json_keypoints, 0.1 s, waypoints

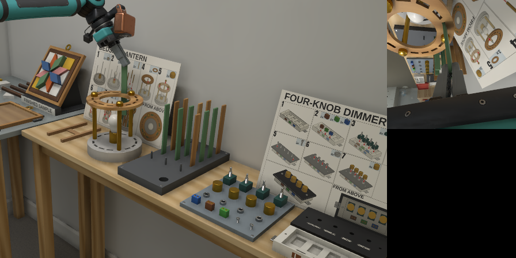R 730 -198 290, 13 -57 -81, 98 22 0, 5. Camera -409 -1043 619, 83 42 -36, 47 -88 7
{"arm": {"points": [715.4, -129.1, 387.4, 718.3, -200.6, 290.3, 742.6, -195.1, 290.2]}}

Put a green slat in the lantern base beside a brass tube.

{"arm": {"points": [714.7, -129.3, 349.7, 720.8, -200.2, 252.6, 740.4, -195.8, 252.7]}}
